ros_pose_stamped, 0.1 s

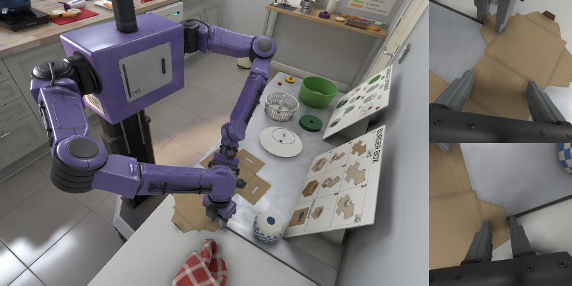R 541 -104 17, 8 0 -100, 100 -2 8, 30. L 460 2 20, 26 -62 -74, -92 -39 0, 85. Base. Camera 716 -426 747, -40 58 -71, 77 63 8
right_pose: {position: {x: 0.5413, y: -0.1038, z: 0.0173}, orientation: {x: 0.714, y: 0.699, z: 0.027, w: 0.029}}
right_gripper: {position: 0.0295}
left_pose: {position: {x: 0.4599, y: 0.0019, z: 0.0195}, orientation: {x: 0.777, y: -0.514, z: 0.302, w: 0.200}}
left_gripper: {position: 0.0848}
base: {forward: 0.0000, left: 0.0000, turn_left: 0.000}

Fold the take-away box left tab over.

right_pose: {position: {x: 0.5361, y: -0.1035, z: 0.0182}, orientation: {x: 0.714, y: 0.700, z: 0.006, w: 0.007}}
right_gripper: {position: 0.0292}
left_pose: {position: {x: 0.4619, y: 0.0026, z: 0.0165}, orientation: {x: 0.780, y: -0.512, z: 0.302, w: 0.197}}
left_gripper: {position: 0.0850}
